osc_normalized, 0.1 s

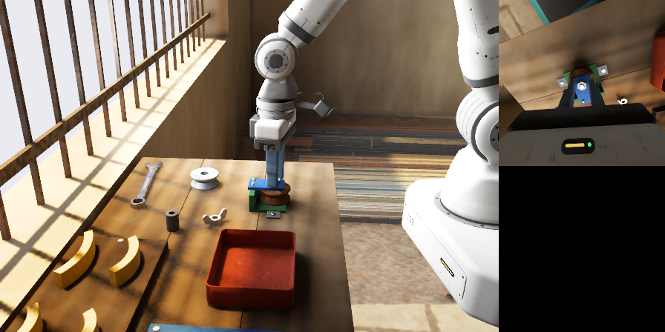R 429 -75 56, 0 0 -100, 40 92 0, 26. Camera 551 766 456, -8 -91 -41, -100 9 -1

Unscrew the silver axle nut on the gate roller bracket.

[0.000, 0.000, -0.004, 0.001, 0.001, -0.356, 0.53]
